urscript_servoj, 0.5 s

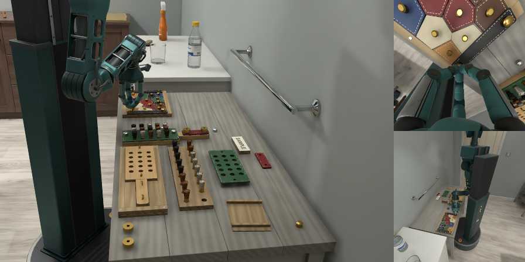R joints -92 -23 134 29 -83 136, 20 203 53, 0 0 -100, 77 -64 0, 0, tips 0 -7 153, 6 3 153, -7 4 153. Torso joints 656. Base. Camera 821 -853 576, -40 81 -43, 89 46 5
servoj([-1.6117, -0.3974, 2.3353, 0.4978, -1.4412, 2.3715])
rq_move(255)
set_thumb([0.000, -0.007, 0.153])
set_index([0.006, 0.003, 0.153])
set_middle([-0.007, 0.004, 0.153])
set_torso([0.656])
set_base([0.000, 0.000, 0.0000])

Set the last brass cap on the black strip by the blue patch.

servoj([-1.3436, -0.3583, 2.4914, 0.5429, -1.6529, 2.4012])
rq_move(195)
set_thumb([0.000, -0.025, 0.152])
set_index([0.022, 0.013, 0.152])
set_middle([-0.022, 0.013, 0.152])
